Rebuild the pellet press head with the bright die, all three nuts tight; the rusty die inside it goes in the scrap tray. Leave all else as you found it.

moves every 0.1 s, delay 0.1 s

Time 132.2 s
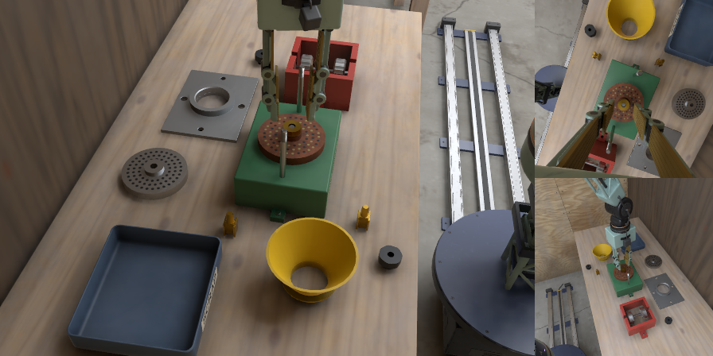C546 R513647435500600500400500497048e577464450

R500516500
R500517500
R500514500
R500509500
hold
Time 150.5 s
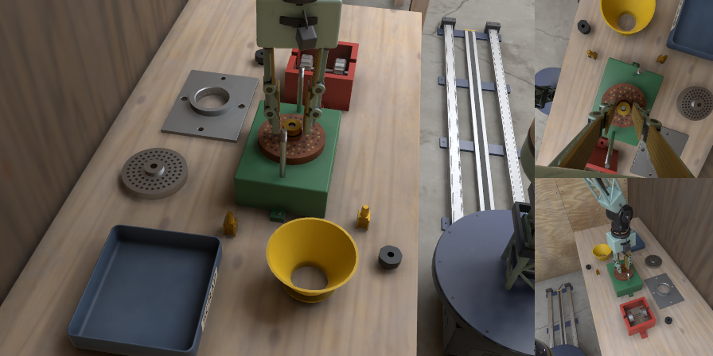C546 R513654435500600500401500516041e573468449

R500500500500539500500
R500500500500539500500
R500500500500539500500
R500500500500539500500
R500500500500538500460
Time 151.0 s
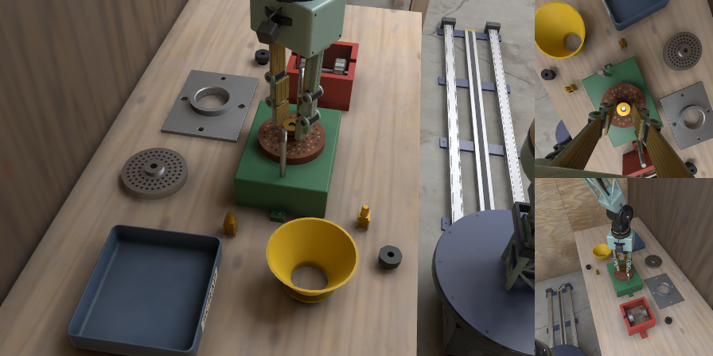C546 R513654435500600500439500579041e573468449

R500501500500526500500
hold
hold
hold
hold
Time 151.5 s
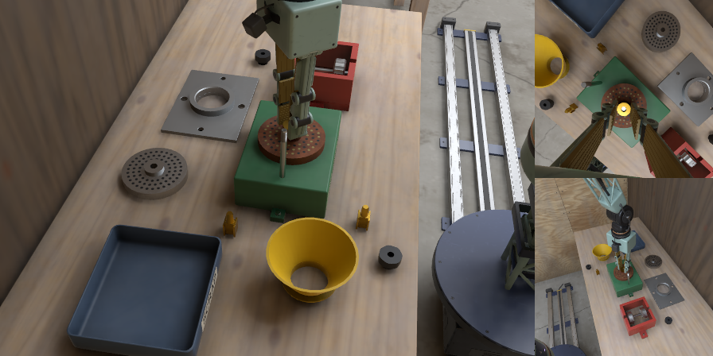C546 R513654435500600500458500591031e572469449

R500500500500499500500
R500499500500487500500
R500499500500470500500
R500499500500462500500
R500499501500461500500
R500499501500461500500
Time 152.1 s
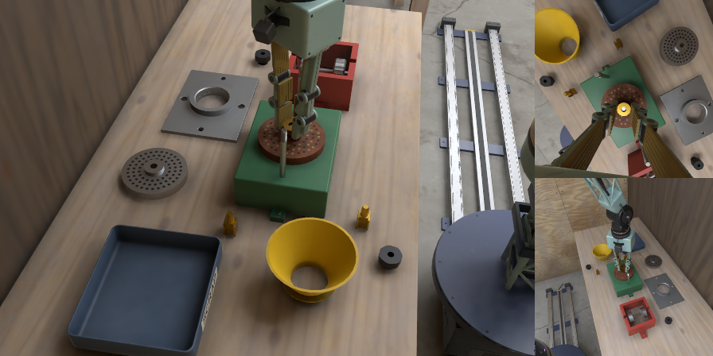C546 R513654435500600500423500564031e573469449

R500499501500461500500
R500499501500461500500
R500499501500460500500
R500499501500461500500
R500499501500461500500
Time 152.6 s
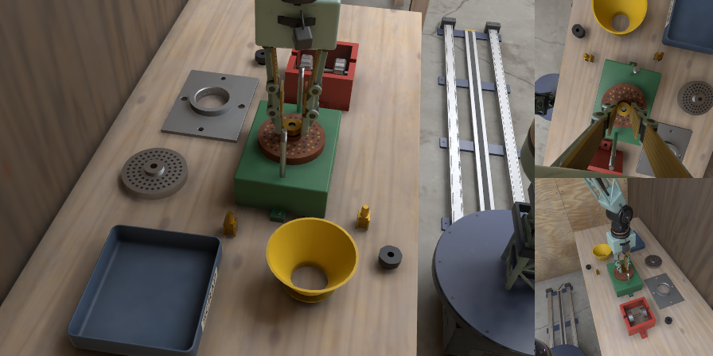C546 R513654435500600500400500494031e573468449

R499499501500461500500
R499499501500461500500
R499499501501461500500
R499498501501460501500
R499498501500460501500
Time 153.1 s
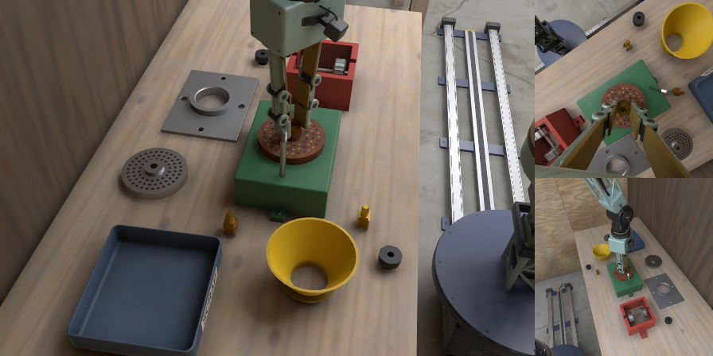C546 R513654435500600500431500427031e573468449

R499498500500461500500
R499498500500461500500
R499498500500461501500
R499498501500461500500
R499498500500461500500
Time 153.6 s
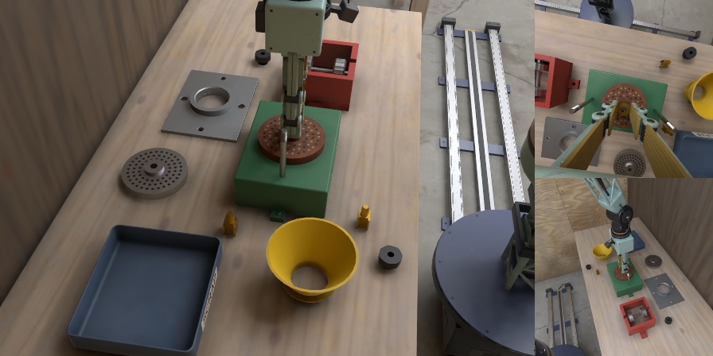C546 R513654435500600500500500400031e573468449

R499498500500461501500
R499498500500461501500
R499498500500461500500
R499498500500461500500
R499498500500461500500
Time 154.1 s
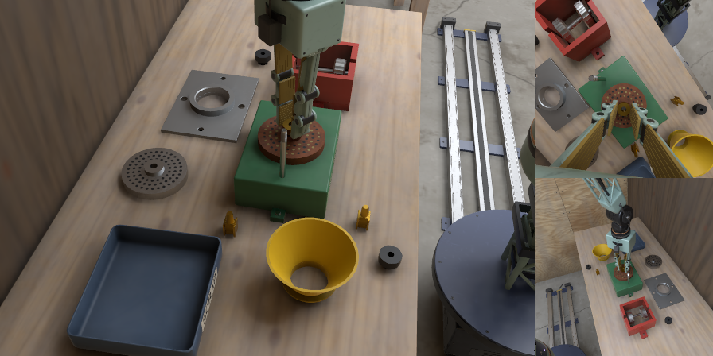C546 R513654435501600500568500427031e573468449

R499498500500461500500
R499497500500460500500
R499497500499461500500
R499497499499461500500
R499497499500461500500
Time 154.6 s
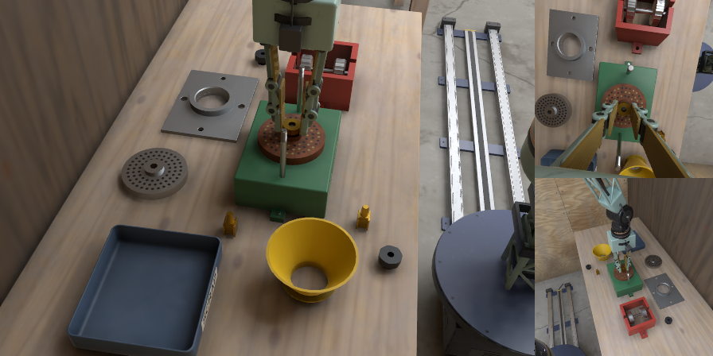C546 R513654435500600500600500493031e573468449

R500497500500460500500
R500497500500460500500
R500497499500461500500
R500497499500461500500
R500497500499461500500
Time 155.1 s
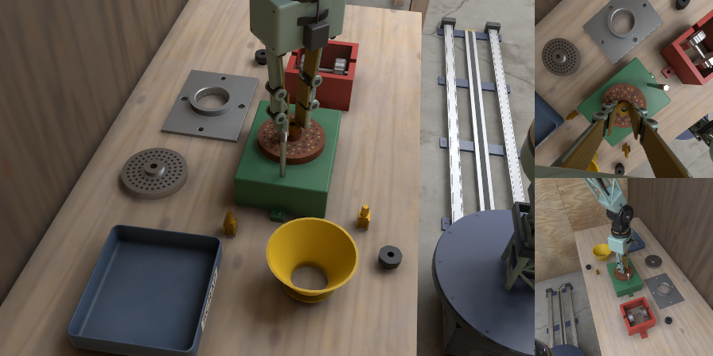C546 R513654435500600501577500563031e573468449

R500497500499460500500
R500497500500460501500
R500497500501460501500
R500497500500462500500
R500497500500475499500
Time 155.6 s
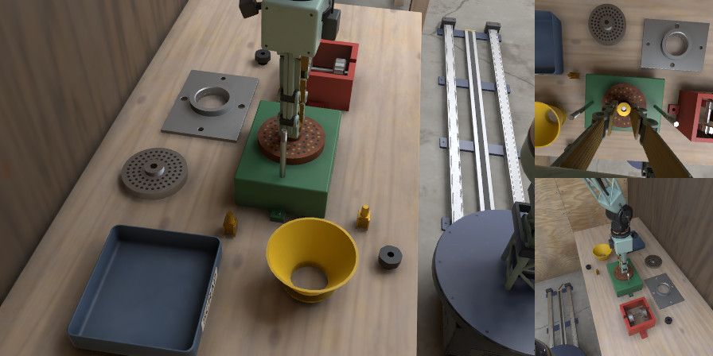C546 R513653435500600500513500599031e573468449

R500497500500490500500
hold
hold
R500497500500500499510
hold
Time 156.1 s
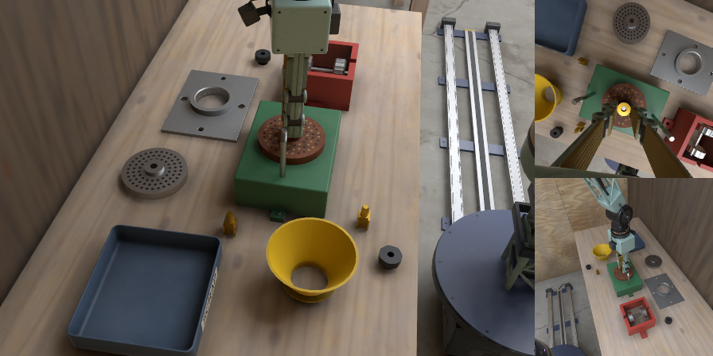C546 R513653435500600500497500600031e573468449

hold
hold
R500501500500501500500
R501500500500514500500
R501500500500530500500
